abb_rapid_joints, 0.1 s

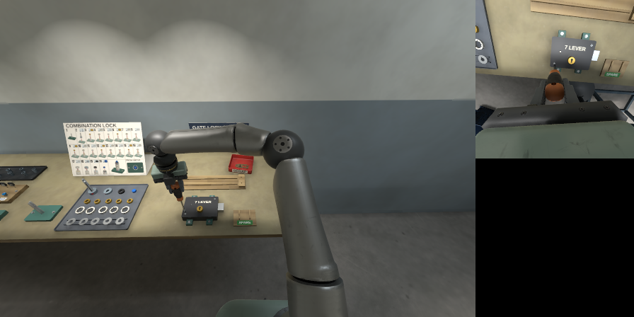R joints -1 57 76 87 -57 80 -111, 456 392 212, 2 0 -100, 21 -98 1, 31. Torso joints 529. Camera 17 151 749, 76 1 -65, 1 -100 0
MoveAbsJ [-1.3,56.9,75.6,87.0,-56.9,79.5,-111.1], vmax, fine, tool0;
g_MoveTo 31.1;
Set_torso [529.3];

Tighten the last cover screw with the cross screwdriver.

MoveAbsJ [-0.1,60.2,79.7,86.8,-60.1,82.1,-138.9], vmax, fine, tool0;
g_MoveTo 22.4;
